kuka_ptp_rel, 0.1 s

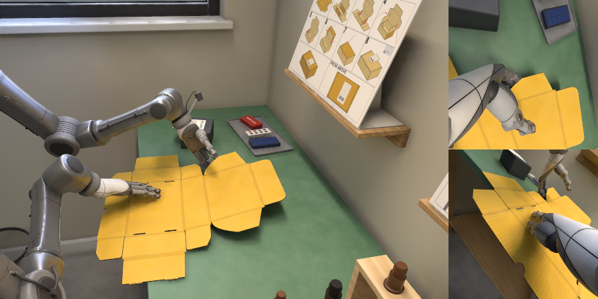R joints 26 14 -79 111 -13 -85 72, 434 87 776, 9 3 -99, 95 29 10, 39, tips 31 107 98, 29 156 104, 5 169 106, -19 158 104. L joints 29 13 -12 92 30 -80 122, 741 142 877, 41 -83 -38, -26 -50 83, 84, tips 11 -1 133, 26 -102 136, 6 -101 135, -11 -102 131. Torso joints 751. Base. Camera 446 -803 1495, 28 82 -51, 95 -30 3

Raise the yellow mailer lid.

R: GRIP(38.4)
R: SET_middle({middle_x 0.2, middle_y -1.0, middle_z 1.3})
L: PTP_REL {A1 -0.84, A2 0.46, A3 -0.62, A4 1.09, A5 0.88, A6 1.48, A7 -2.97}
L: GRIP(83.4)
